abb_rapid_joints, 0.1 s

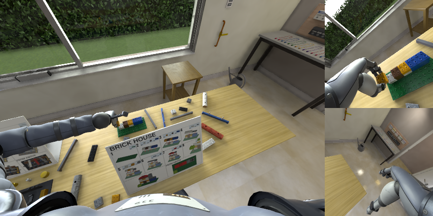R joints -7 125 -9 68 111 -55 29, 477 -698 487, 0 0 -100, 69 -72 0, 96, tips 15 -12 123, 21 106 124, 4 106 125, -13 107 122, -28 104 102. L joints 54 60 -87 113 22 -68 93, 492 290 82, 0 0 -100, -93 -36 0, 25, tips 16 -26 124, 24 -66 125, 4 -66 125, -10 -43 55, -22 -42 51. Torso joints 773. Base. Head 0 52. Camera 126 0 698, 62 0 -78, 0 -100 0
T_ROB_R: MoveAbsJ [-7.4,125.0,-8.8,68.1,111.3,-55.2,28.9], vmax, fine, tool0;
T_ROB_R: g_MoveTo 96.0;
T_ROB_R: Set_thumb [15.0,-12.0,123.1];
T_ROB_R: Set_index [21.1,105.7,124.2];
T_ROB_R: Set_middle [4.0,106.2,125.3];
T_ROB_R: Set_ring [-12.5,106.7,121.6];
T_ROB_R: Set_little [-28.1,104.4,102.2];
T_ROB_L: MoveAbsJ [53.8,60.0,-87.4,112.8,21.8,-68.3,92.6], vmax, fine, tool0;
T_ROB_L: g_MoveTo 25.0;
T_ROB_L: Set_thumb [16.1,-26.2,124.1];
T_ROB_L: Set_index [23.7,-66.5,125.2];
T_ROB_L: Set_middle [4.3,-66.0,125.0];
T_ROB_L: Set_ring [-10.4,-43.3,55.5];
T_ROB_L: Set_little [-22.0,-41.6,50.9];
Set_torso [772.8];
Set_base [0.0,0.0,0.0];
Set_head [0.1,51.6];

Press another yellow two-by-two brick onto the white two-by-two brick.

T_ROB_R: MoveAbsJ [-7.3,125.0,-8.9,68.2,111.3,-55.2,28.9], vmax, fine, tool0;
T_ROB_L: MoveAbsJ [54.4,58.1,-87.1,110.4,22.5,-66.9,90.2], vmax, fine, tool0;
T_ROB_L: g_MoveTo 10.2;
T_ROB_L: Set_thumb [19.5,-65.2,106.2];
T_ROB_L: Set_index [21.3,-46.8,118.3];
T_ROB_L: Set_middle [4.8,-46.7,116.2];
T_ROB_L: Set_ring [-10.6,-43.6,55.2];
T_ROB_L: Set_little [-21.5,-41.6,50.9];
